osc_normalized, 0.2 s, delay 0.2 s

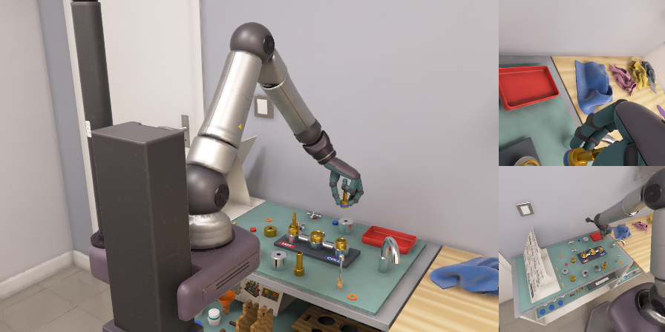R 565 -103 201, -11 -7 -99, 53 -85 0, 17, tips 14 30 125, 24 62 125, 6 63 125, -11 43 56, -22 42 51. Base. Camera -608 -609 724, 77 56 -32, 58 -81 -1

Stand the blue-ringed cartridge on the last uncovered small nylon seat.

[-0.001, 0.002, -0.172, 0.000, 0.000, 0.000, 0.95, 0.000, 0.000, 0.000, 0.000, 0.000, 0.000, 0.000, 0.000, 0.000, 0.000, 0.000, 0.000, 0.000, 0.000, 0.000, 0.000, 0.000, 0.000]
